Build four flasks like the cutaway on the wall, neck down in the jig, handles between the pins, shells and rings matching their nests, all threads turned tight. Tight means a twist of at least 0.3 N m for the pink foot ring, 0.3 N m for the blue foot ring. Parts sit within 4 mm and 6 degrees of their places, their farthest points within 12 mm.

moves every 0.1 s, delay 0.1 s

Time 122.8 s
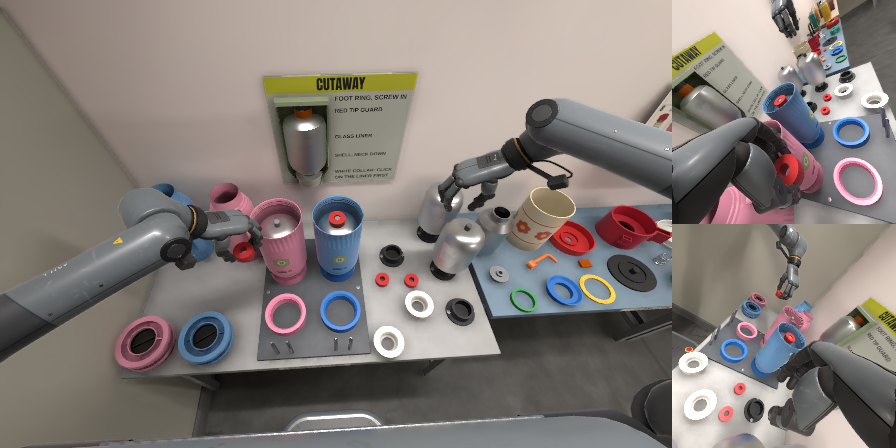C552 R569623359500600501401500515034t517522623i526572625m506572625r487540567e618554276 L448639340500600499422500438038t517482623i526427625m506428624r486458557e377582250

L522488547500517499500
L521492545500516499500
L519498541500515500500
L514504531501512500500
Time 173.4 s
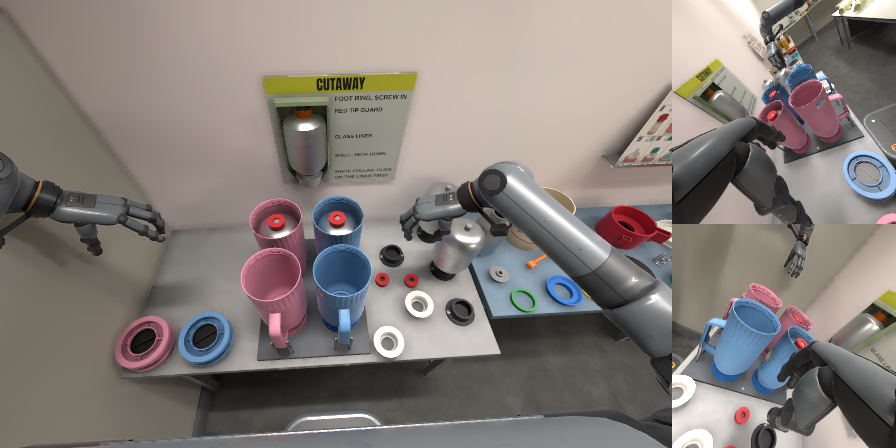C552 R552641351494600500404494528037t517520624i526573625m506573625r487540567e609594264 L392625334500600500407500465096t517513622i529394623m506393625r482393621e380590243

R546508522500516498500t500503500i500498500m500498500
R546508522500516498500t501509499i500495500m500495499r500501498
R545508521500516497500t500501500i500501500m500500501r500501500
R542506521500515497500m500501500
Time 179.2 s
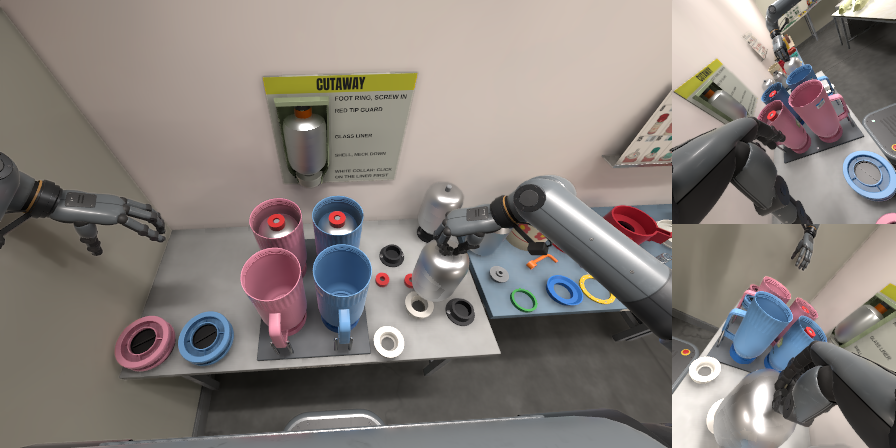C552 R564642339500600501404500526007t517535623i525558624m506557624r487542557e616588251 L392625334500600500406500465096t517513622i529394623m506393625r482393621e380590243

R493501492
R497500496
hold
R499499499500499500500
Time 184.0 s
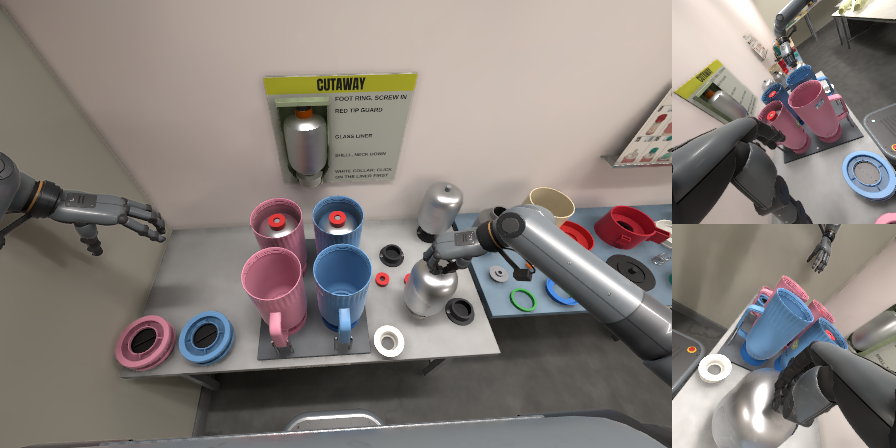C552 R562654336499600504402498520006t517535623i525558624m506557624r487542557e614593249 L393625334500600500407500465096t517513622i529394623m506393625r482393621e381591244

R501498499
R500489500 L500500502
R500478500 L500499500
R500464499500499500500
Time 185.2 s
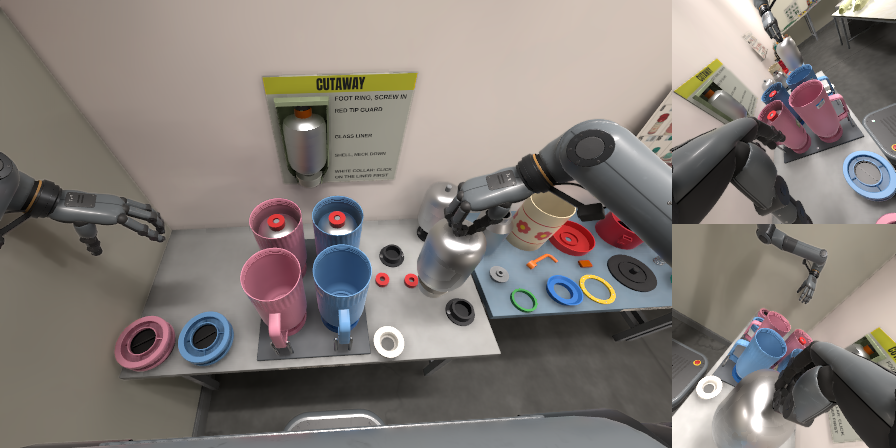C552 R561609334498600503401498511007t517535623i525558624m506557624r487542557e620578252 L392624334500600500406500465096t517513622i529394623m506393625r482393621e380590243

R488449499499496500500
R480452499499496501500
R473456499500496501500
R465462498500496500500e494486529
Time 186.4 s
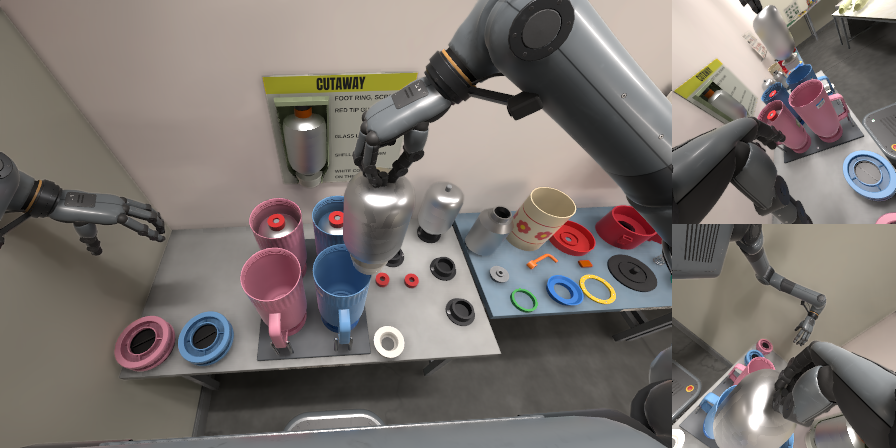C552 R514575331498600501401498490007t517535623i525558624m506557624r487542557e606568289 L392624334500600500406500465096t517513622i529394623m506393625r482393621e380590243

R448500496500494502500
R448500496500494502500
R448499497500494501500
R449499497501494501500
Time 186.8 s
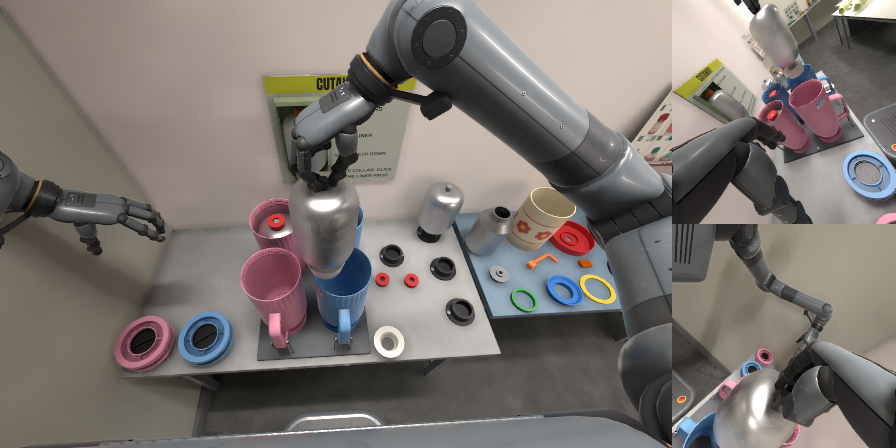C552 R491576329497600500402497481007t517535623i525558624m506557624r487542557e591569302 L392624334500600500406500465096t517513622i529394623m506393625r482393621e380590243

R450500497501494501500
R455500497500495501500
R461499497500495502500
R470499498500496502500
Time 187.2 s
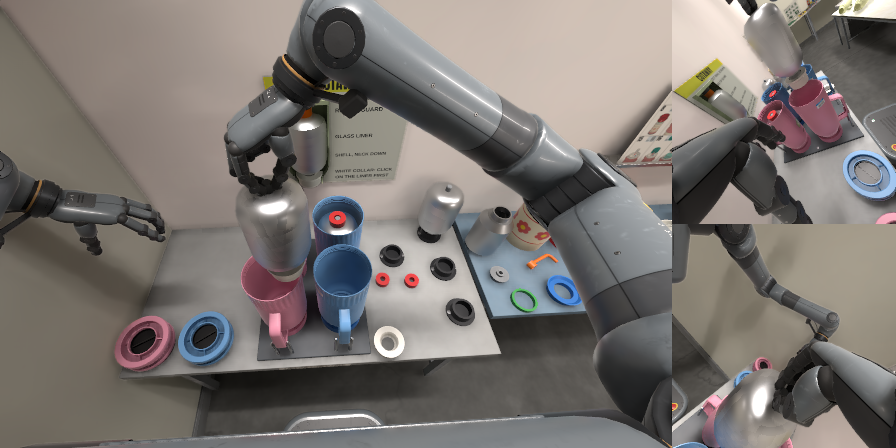C552 R471576328497600500404497473007t517535623i525558624m506557624r487542557e574567311 L393625334500600500406500465096t517513622i529394623m506393625r482393621e381590243

R479499499500497501500
R488499499
R495499499
hold
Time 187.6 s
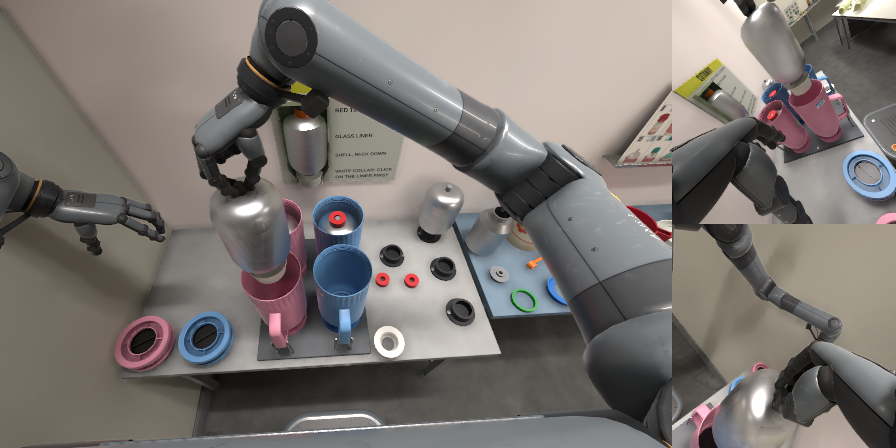C552 R462576327497600499405497469007t517535623i525558624m506557624r487542557e564566314 L393625334500600500406500465096t517513622i529394623m506393625r482393621e381590243

R500498500
hold
hold
hold
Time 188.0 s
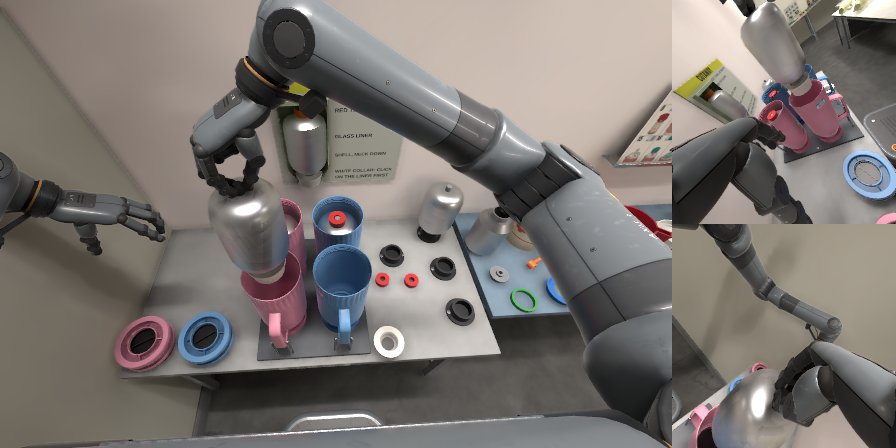C552 R462576328496600499405496469007t517535623i525558624m506557624r487542557e564566314 L392624334500600500407500465096t517513622i529394623m506393625r482393621e380590243

hold
hold
hold
hold
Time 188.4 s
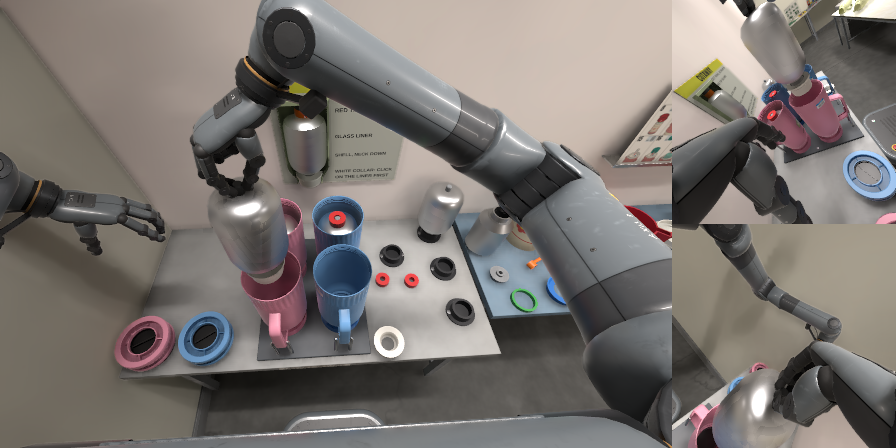C552 R462576328496600500405496469007t517535623i525558624m506557624r487542557e564566314 L392625334500600500406500465096t517513622i529394623m506393625r482393621e380590243

hold
hold
hold
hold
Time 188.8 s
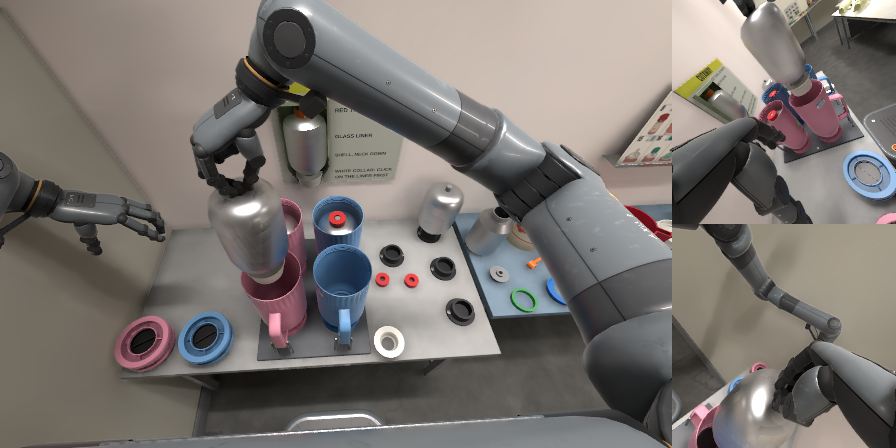C552 R462576328496600499405496469007t517535623i525558624m506557624r487542557e564566314 L392625334500600500406500465096t517513622i529394623m506393625r482393621e380590243

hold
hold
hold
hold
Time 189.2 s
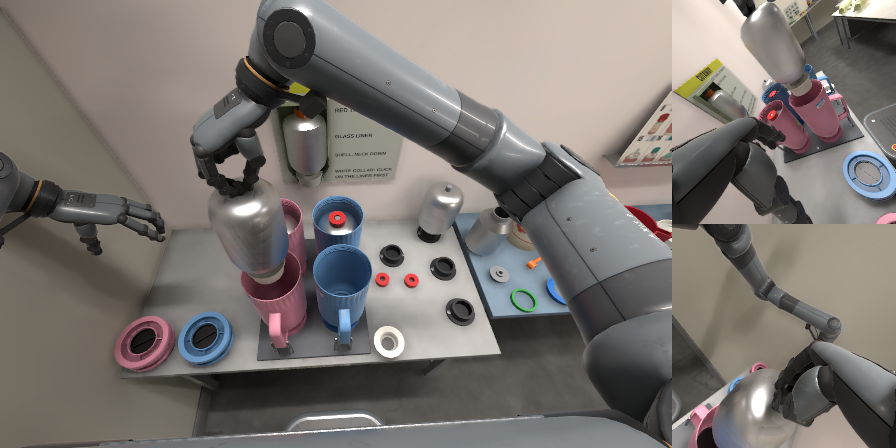C552 R462576328496600499405496469007t517535623i525558624m506557624r487542557e564566314 L392625334500600500406500465096t517513622i529394623m506393625r482393621e380590243

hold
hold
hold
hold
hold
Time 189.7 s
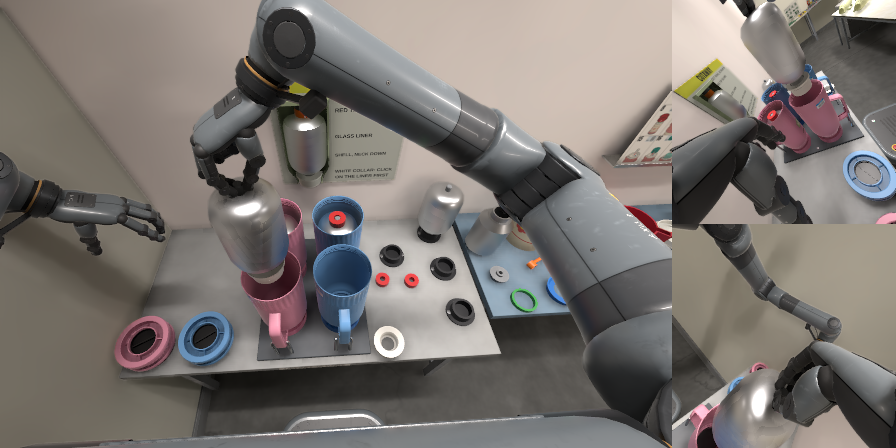C552 R462576328496600500405496469007t517535623i525558624m506557624r487542557e564566314 L392625334500600500407500465096t517513622i529394623m506393625r482393621e380590243

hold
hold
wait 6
R501506497502500500500
R501515496503500499500
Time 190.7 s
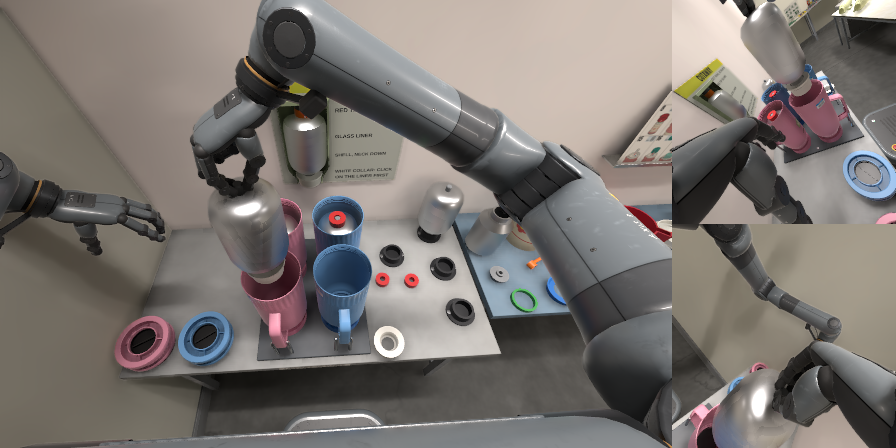C552 R462576328496600500405496469007t517535623i525558624m506557624r487542557e564566314 L392625334500600500406500465096t517513622i529394623m506393625r482393621e380590243

R501522497
R501526499
R501534499t502523491m500488494r500501499
R500541500
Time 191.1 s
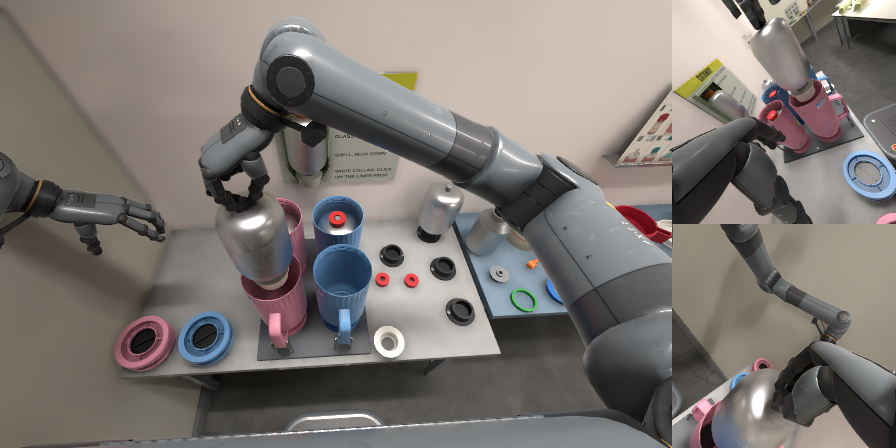C552 R462586327497600502405498469007t517535623i525558624m506557624r487542557e566570312 L392624334500600500407500465096t517513622i529394623m506393625r482393621e380590243

R500546500
R500547499e506518491
R500547499e505517491
R501547499e503518490
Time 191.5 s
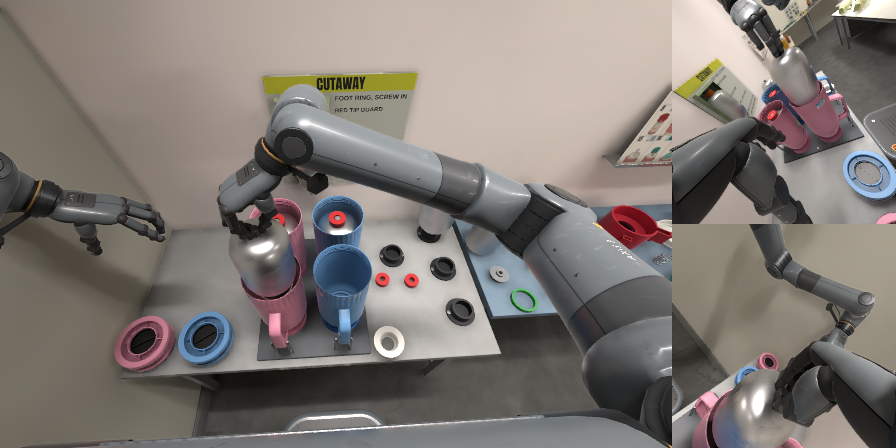C552 R462606327497600502405498469007t517535623i525558624m506557624r486543556e568579309 L392625334500600500406500465096t517513622i529394623m506393625r482393621e380590243

R501547499e501519490
R500546499e500517490
R500544500
R500539500
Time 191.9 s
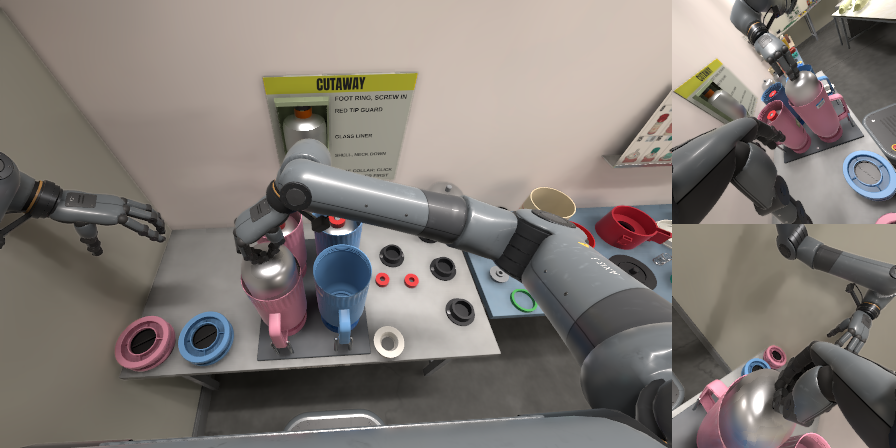C552 R462627327497600502405498469007t517535623i525558624m506557624r486543556e568587304 L392625334500600500407500465096t517513622i529394623m506393625r482393621e380590243

R500529499
R500520499
R501515499
R501511499
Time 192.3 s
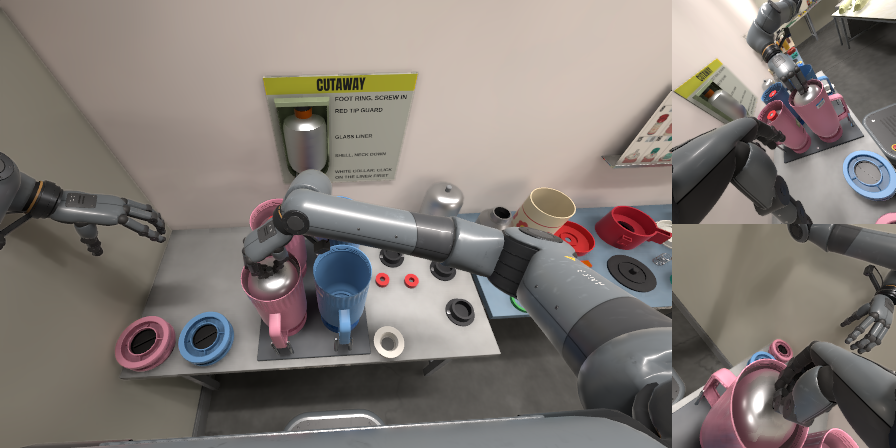C552 R462642327497600502405498469007t517535623i525558624m506557624r486543556e567592301 L392625334500600500407500465096t517513622i529394623m506393625r482393621e381591243

R500505500
hold
R500498499
hold
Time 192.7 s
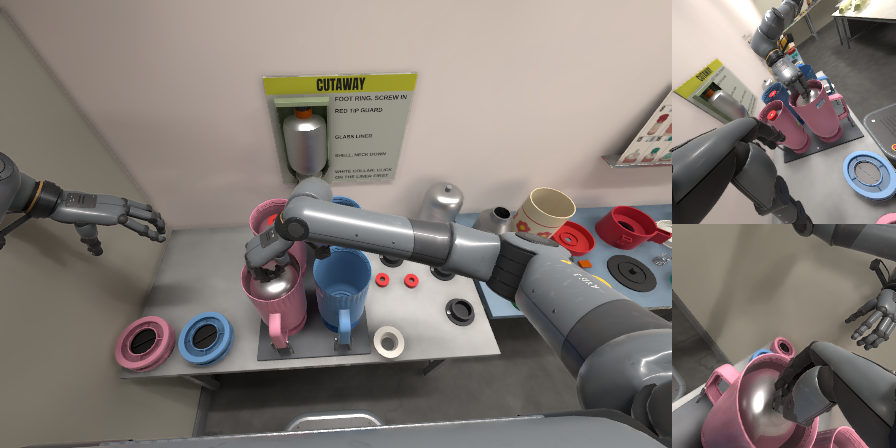C552 R462645328497600502405498469007t517535623i525558624m506557624r486543556e567593300 L392625334500600500407500465096t517513622i529394623m506393625r482393621e381591243

hold
hold
hold
hold
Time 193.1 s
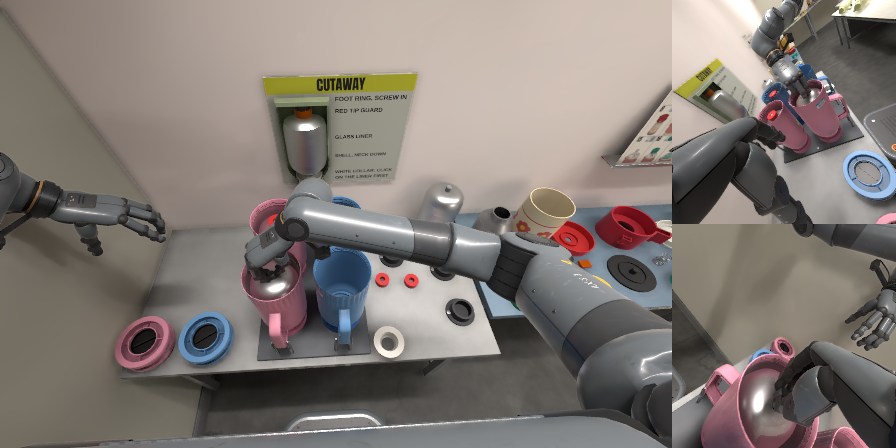C552 R462645327497600502405498469007t517535623i525558624m506557624r486543556e567593300 L392625334500600500406500465096t517513622i529394623m506393625r482393621e381591243

R500505500
R500511500
R500511499
R501505500
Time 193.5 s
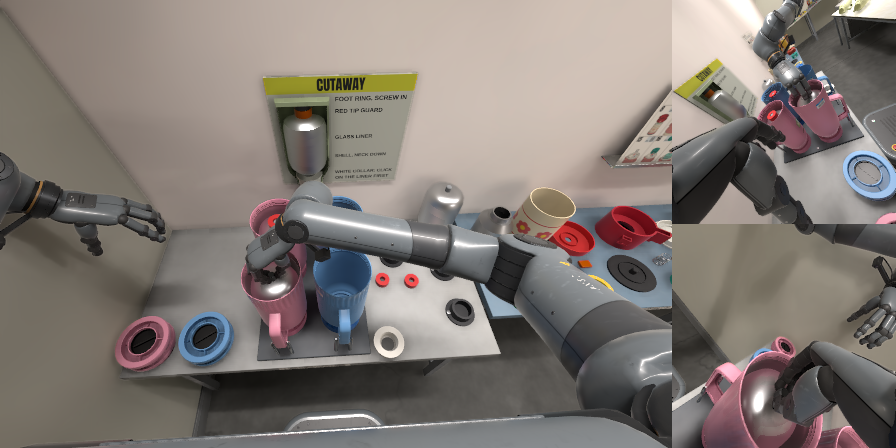C552 R462648328497600502405498469007t517535623i525558624m506557624r486543556e566594300 L392625334500600500407500465096t517513622i529394623m506393625r482393621e381591243

hold
R501499500
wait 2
R500500499t502519493i499490497m500489495
Rt501508498i500496499m500495498
Rt500499500i500501500m500501500
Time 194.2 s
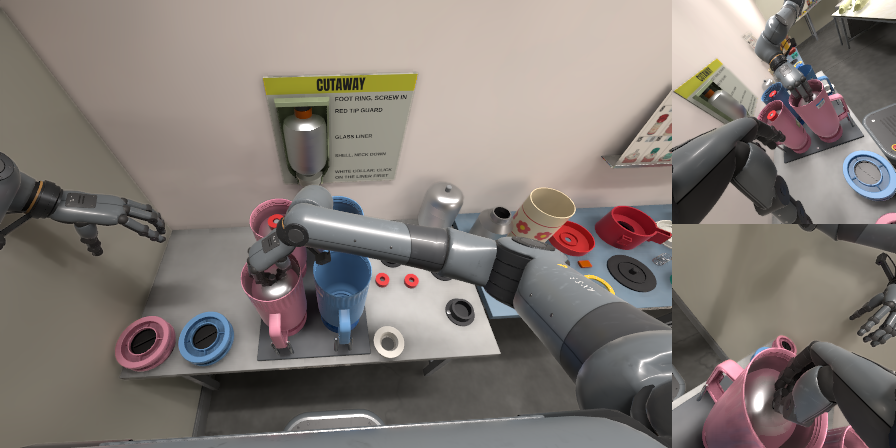C552 R462650328497600502405498469007t517535623i525559625m506557624r486543556e566595300 L392625334500600500407500465096t517513622i529394623m506393625r482393621e381591243

Rt500499500m500501500
Rt500499500i500502500m500502500
Rt500498500i500502500m500502500
Rt500496500i500504500m500505500r500500501
Rt500489500i501510500m500513500r500499505
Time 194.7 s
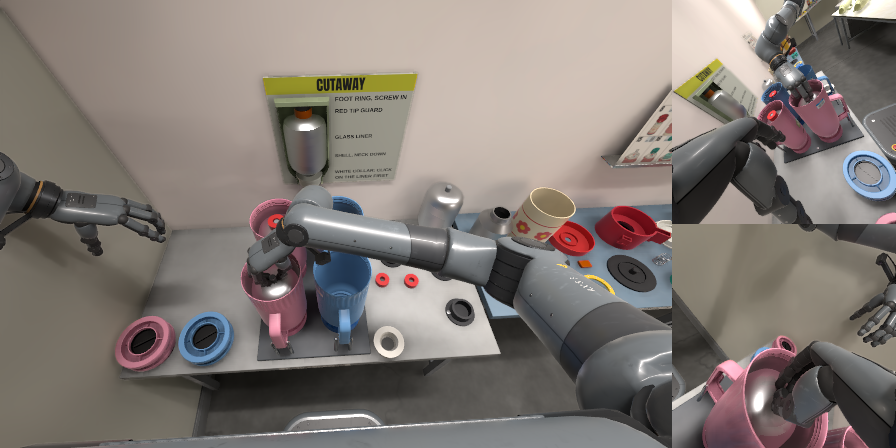C552 R462650327497600502405498469012t517532623i525561625m506560625r486543556e566595300 L392625334500600500407500465096t517513622i529394623m506393625r482393621e380591243

Rt500485500i501515500m500516500r500497506
Rt500484500i502517500m500517500r500498507
Rr500499505
Rr500500504
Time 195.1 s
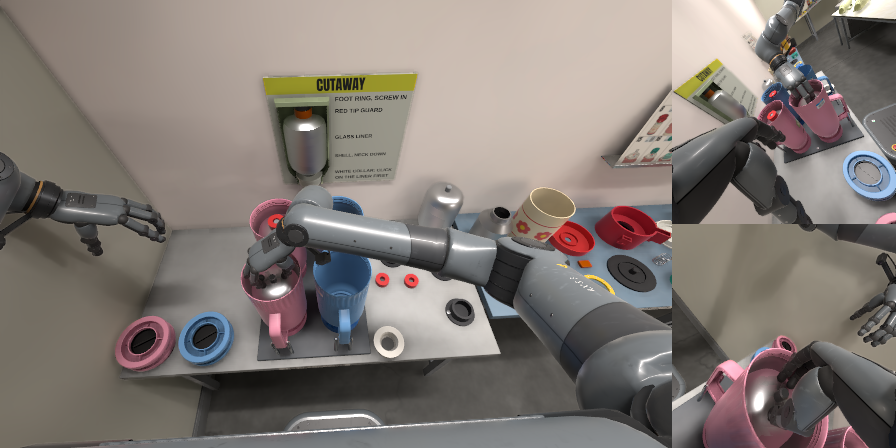C552 R462650327497600502405498469041t517518623i526575625m506576625r487540562e566595300 L392625334500600500407500465096t517513622i529394623m506393625r482393621e380591243

Rr500500503
hold
R500499500
R500491500
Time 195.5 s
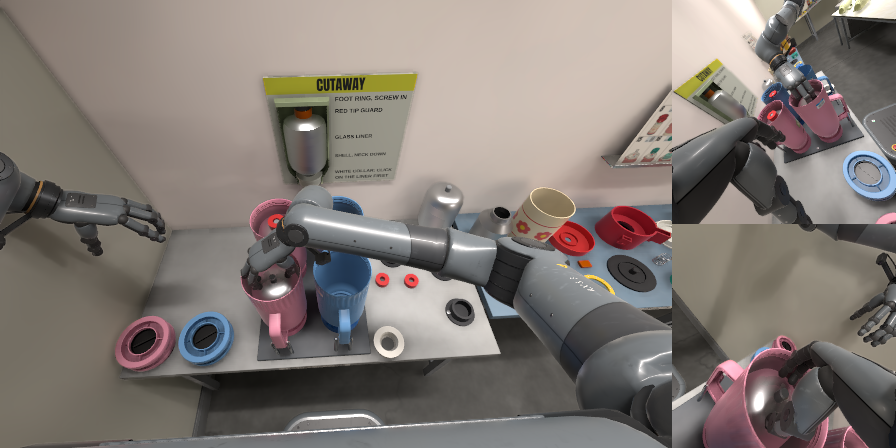C552 R462650327497600502405498469052t517513623i527581625m506581625r487540566e566595300 L392625334500600500406500465096t517513622i529394623m506393625r482393621e380591243

R500480500
R502473501
R505472501500501500500
R516476505500504500500
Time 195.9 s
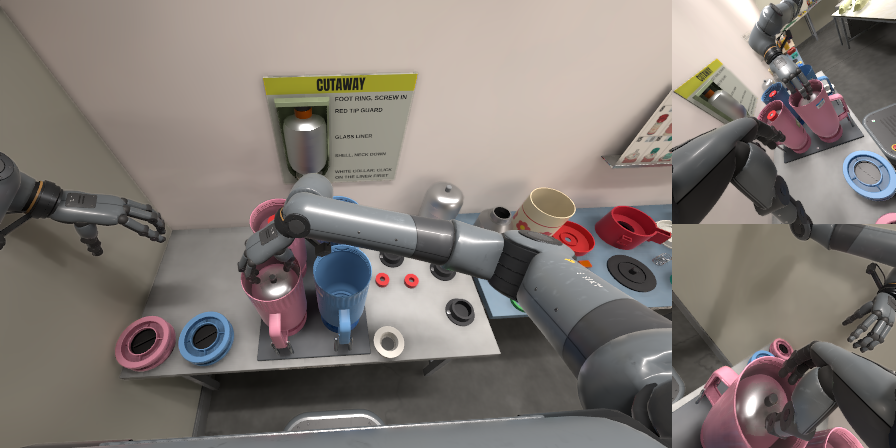C552 R463641328497600502405498469052t517513623i527581625m506581625r487540567e568593301 L392625334500600500406500465096t517513622i529394623m506393625r482393621e381591243

R531483509500506500500
R543490513500508500500
R549495514499509499500
R552498515499510499500
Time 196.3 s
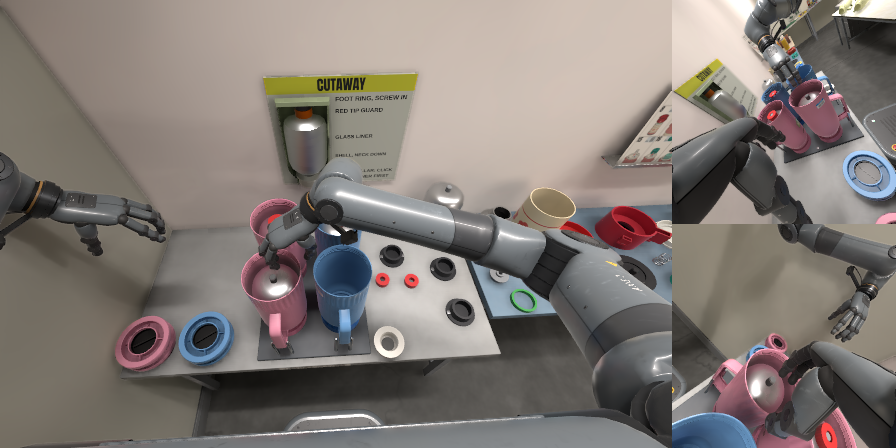C552 R477634332497600503402498479052t517513623i527581625m506581625r487540567e579590299 L392625334500600500407500465096t517513622i529394623m506393625r482393621e381591243

R552501516499510500500
R551502516499509500500
R551503516500509499500e532487482
R551503516500510499500
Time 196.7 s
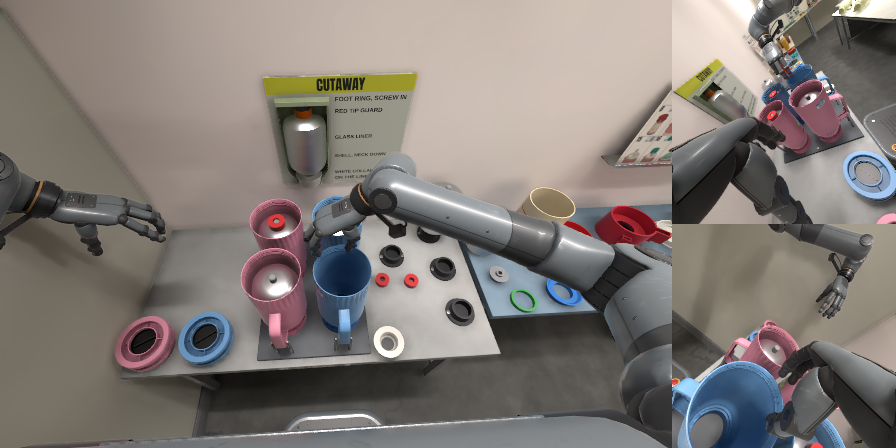C552 R499634339497600502400498494052t517513623i527581625m506581625r487540567e595587290 L392625334500600500407500465096t517513622i529394623m506393625r482393621e380591243

R551503516500510500500
R551504515499509500500
R551505515499509499500
R551508516500509499500
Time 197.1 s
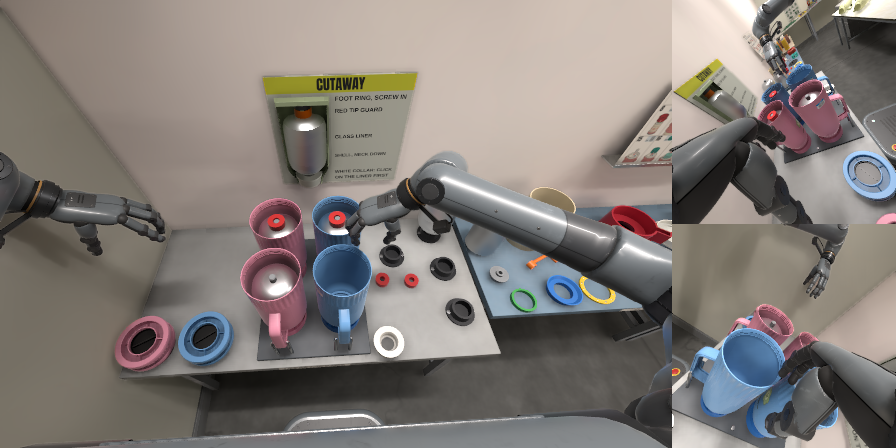C552 R522636345498600502400498508052t517513623i527581625m506581625r487540567e607581281 L392625334500600500406500465096t517513622i529394623m506393625r482393621e380590243

R550512516500510499500
R547519514499510500500
R545525513499509500500
R540533512500509499500
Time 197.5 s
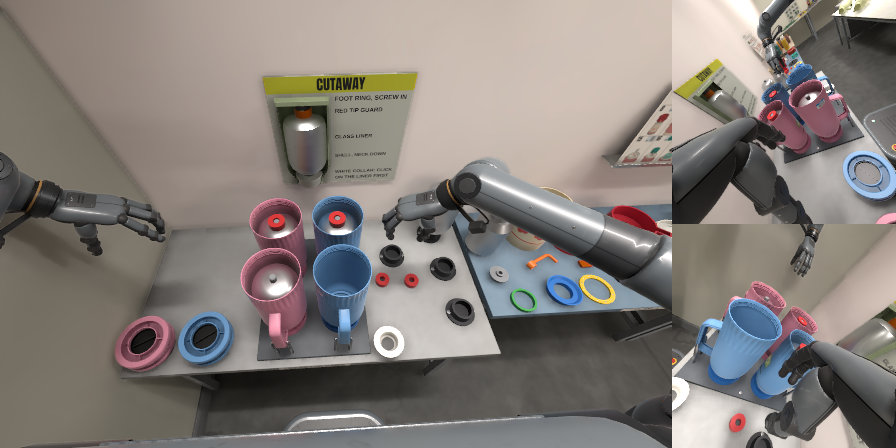C552 R543642352498600501403498522052t517513623i527581625m506581625r487540567e613578274 L392625334500600500407500465096t517513622i529394623m506393625r482393621e380590243

R534539511500510499500
R526544508500510499500
R520548506500509499500e492516499
R513551504500509499500e489518500
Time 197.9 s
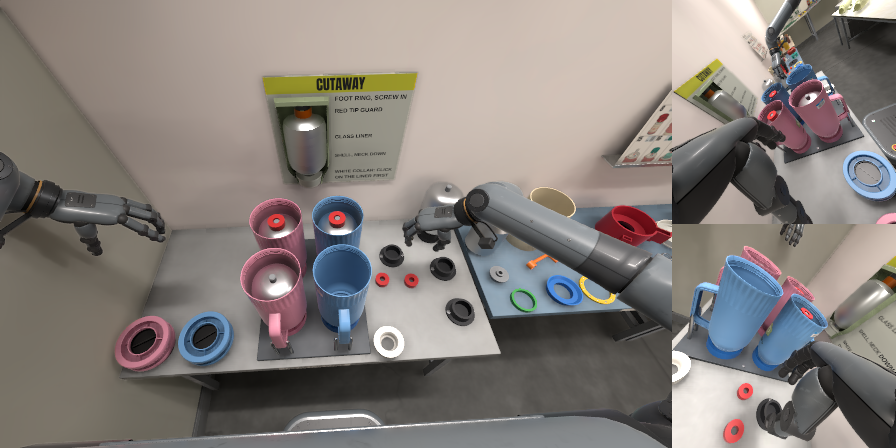C552 R557660356499600501407499536052t517513623i527581625m506581625r487540567e612583271 L392625334500600500407500465096t517513622i529394623m506393625r482393621e380590243

R507553503501510500500e485523501
R503554501501510500500
R500554500500510499500
R499551500500509499500
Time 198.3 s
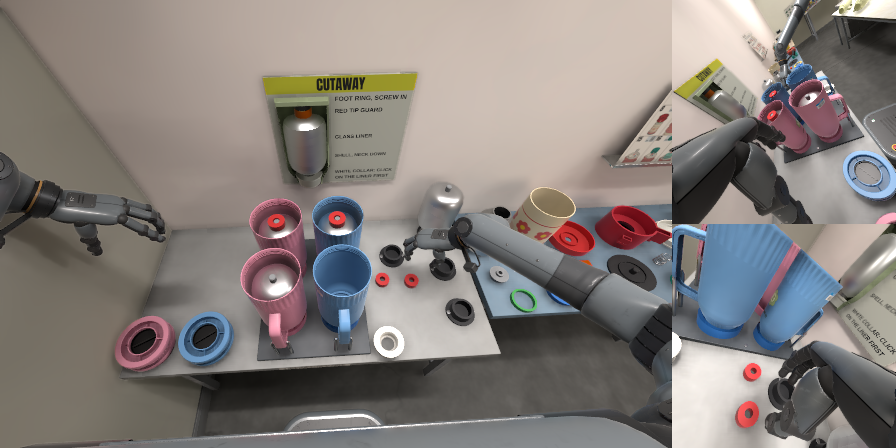C552 R560683357499600501413499550052t517513623i527581625m506581625r487540567e606592272 L392625334500600500406500465096t517513622i529394623m506393625r482393621e380590243

R499546500500508499500
R499536500501506500500
R499524500501504500500
R500512500
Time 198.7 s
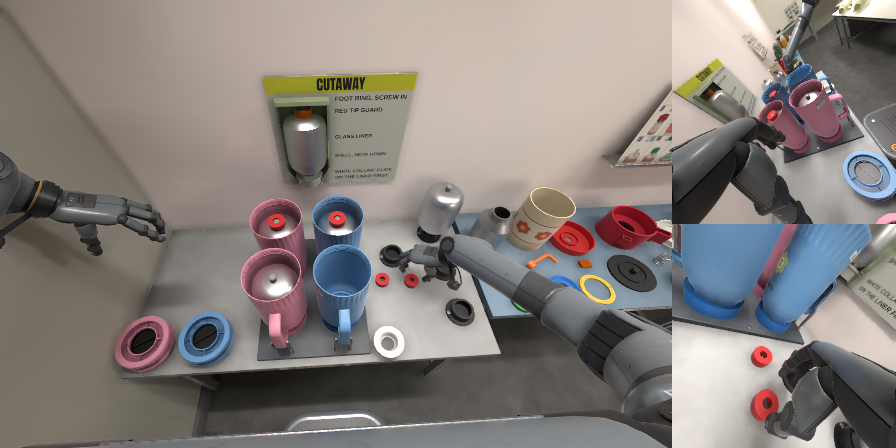C552 R560701357499600500419499559052t517513623i527581625m506581625r487540567e595602273 L392625334500600500407500465096t517513622i529394623m506393625r482393621e380590243

R500503500500501499500
hold
hold
hold
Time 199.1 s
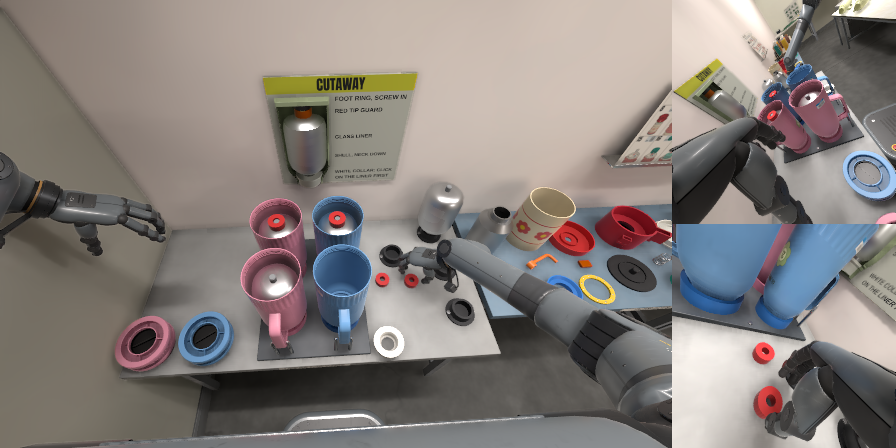C552 R560703358500600500420500560052t517513623i527581625m506581625r487540567e593603274 L392625334500600500407500465096t517513622i529394623m506393625r482393621e380590243

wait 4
R500511500t500499500i500501500m500501500
R501521500t500498500i500502500m500502500
R500522500
R500517500
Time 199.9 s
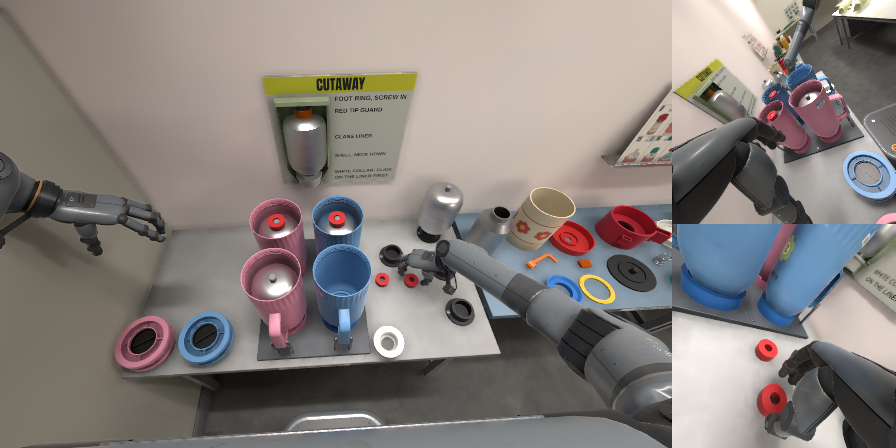C552 R560708358500600500420499560054t517512623i527582625m506582625r487540567e589605276 L392625334500600500406500465096t517513622i529394623m506393625r482393621e380590243

R500509499
R501503499
hold
hold
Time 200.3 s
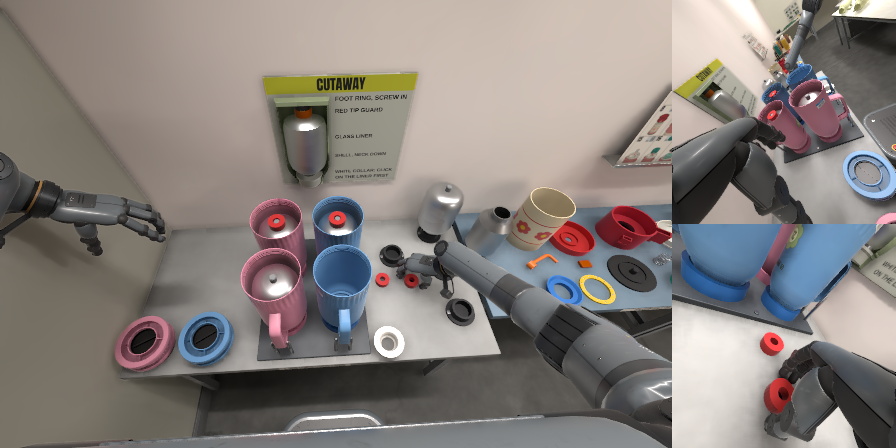C552 R560712357500600500420499560056t517511623i527583625m506583625r487540567e585607278 L392625334500600500407500465096t517513622i529394623m506393625r482393621e381590243

R500500500500500501500
R500500500
hold
hold
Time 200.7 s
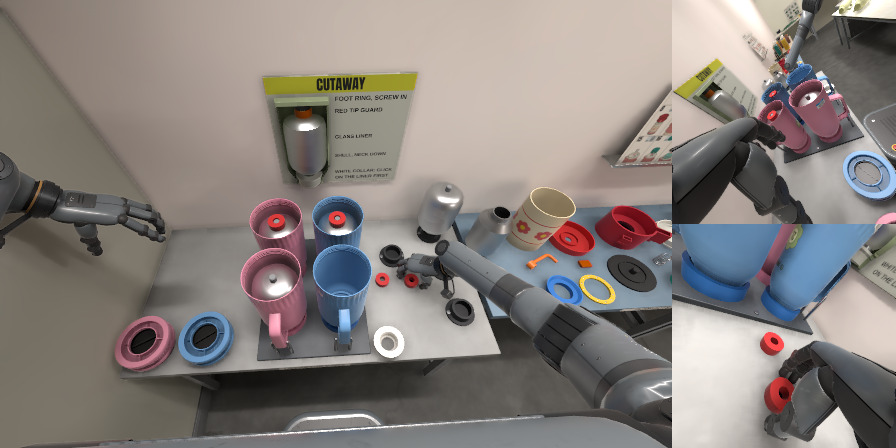C552 R560713357499600500420499560056t517511623i527583625m506583625r487540567e584607278 L392625334500600500407500465096t517513622i529394623m506393625r482393621e380590243

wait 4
Rt500503500i500498500m500498500
Rt500506500i500495500m500495500
Rm500495500
Rt500505500i500495500m500495500
Rt500504500i500495500m500495500
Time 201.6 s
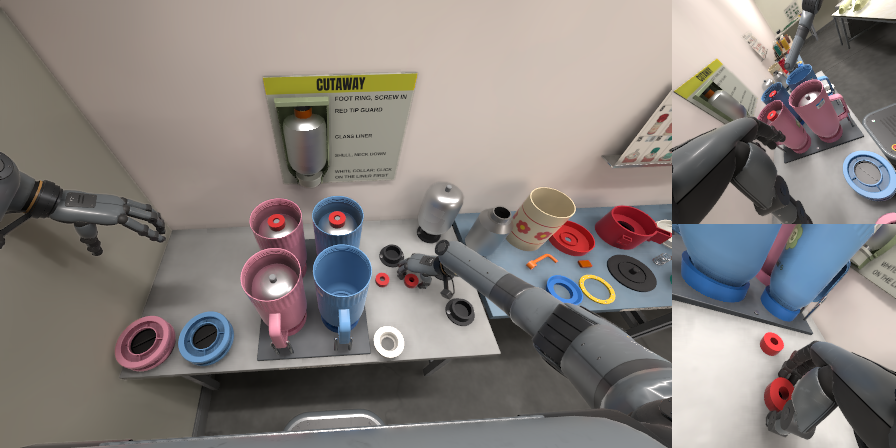C552 R560712357499600500420499560047t517516623i526579625m506579625r487540567e584607278 L392625334500600500406500465096t517513622i529394623m506393625r482393621e380590243

Ri500495500m500495500
Rt500503500i500495500m500495500
Rt500499500i500501500m500495500
Rt500504500i500498500m500498500
Rt501511498i500496499m500497498r500500497
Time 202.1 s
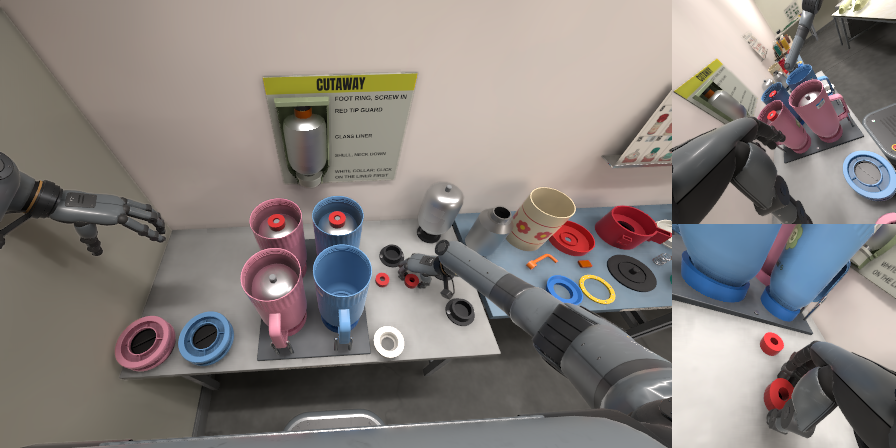C552 R560712358499600500420499560041t517517624i526575625m506573625r487540567e584607278 L392625334500600500406500465096t517513622i529394623m506393625r482393621e380590243

R500499500t501515498i499493499m500495498
R500491500t501511498i500495499m500496498r500500497
R500481500t501511498i499494499m500494498r500500497
R500468500500498500500r500500497e530485491
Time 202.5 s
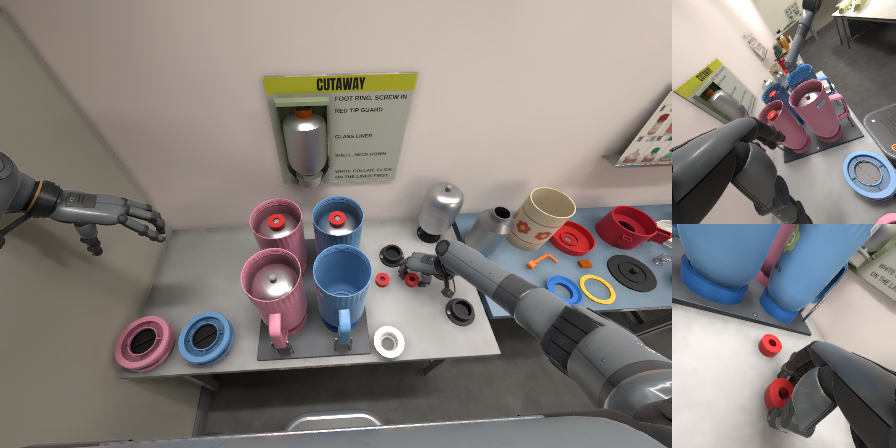C552 R560710357499600500420499560038t517519623i526574625m506574624r487540564e586606277 L392625334500600500407500465096t517513622i529394623m506393625r482393621e381590243

R500458499500495500500t501512498i499493499m500494499r500500497e534479491
R500452499500494500500t501514498m500493499r500500497e532477492
R499450499500494500500t501515498i499492499e528476493
R499448500500493500500t501516497m500492498r500501497
